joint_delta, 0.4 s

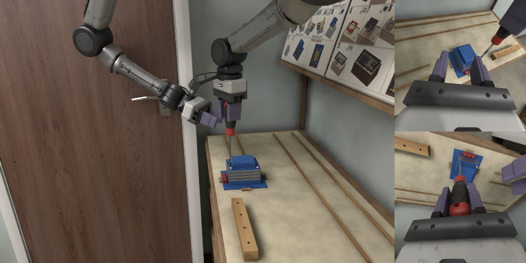R joints 63 -5 -125 95 57 -64 -81, 259 95 236, 0 0 -100, -30 95 0, 33. L joints -35 25 -14 97 -43 19 49, 242 215 186, 75 -55 -36, -59 -81 0, 45. Torso joints 691. Base. Camera 70 -701 489, 11 93 -34, 99 -14 -5

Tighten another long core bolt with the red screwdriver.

R473514524494481475657467 L501499500498500501499500 T501 B500500500
